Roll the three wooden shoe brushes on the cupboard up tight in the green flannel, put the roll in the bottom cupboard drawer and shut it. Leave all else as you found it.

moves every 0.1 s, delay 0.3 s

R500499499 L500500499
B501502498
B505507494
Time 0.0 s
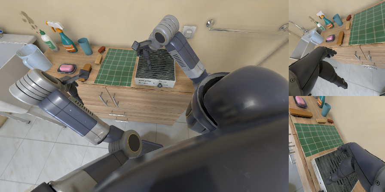C560 R500604362500600500449500586096t515488623i521606624m504606625r487607622l472604602e570602320 L425607311500600500551500414096t515512623i521394624m504394625r487393622l472396602e483607258 E469560

B509514488
B514521481
L496500498 B519528475
B523534470
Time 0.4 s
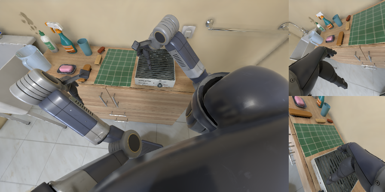C560 R499604362500600500449500586096t515488623i521606624m504606625r487607622l472604602e569602320 L425606311500600500551500414096t515512623i521394624m504394625r487393622l472396602e483607258 E469560

B526539465
B530543460
B534547457
B536551454
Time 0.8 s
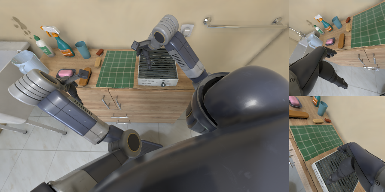C560 R499604362500600500449500586096t515488623i521606624m504606625r487607622l472604602e571602321 L424607311500600500551500414096t515512623i521394624m504394625r487393622l472396602e485607258 E469560

B538553451
B539555449
B540556448
B540556448
